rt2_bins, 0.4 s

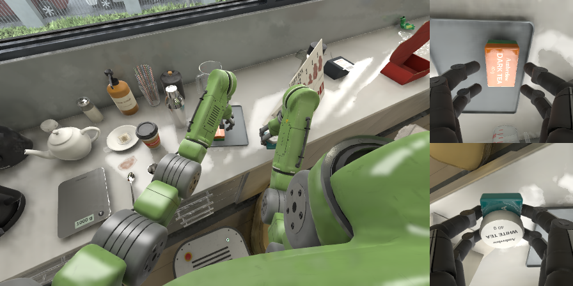R 396 -392 78, 15 -5 -99, 31 95 0, 45, tips 18 -30 146, 18 31 146, -18 31 146, -18 -30 145. L 547 -210 74, 14 -4 -99, 30 95 1, 60, tips 18 38 147, 18 -37 146, -18 -38 147, -18 37 146. Base. Head -20 56. Camera 99 -27 655, 52 -19 -83, -34 -94 0

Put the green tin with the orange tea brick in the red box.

0 128 128 128 128 128 128 194 128 128 128 128 128 128 128 128 128 128 128 128 129 129 102 128 128 128 134 128 128 128 128 128 128 128 128 128 128 128 128 128 128 128 128 128
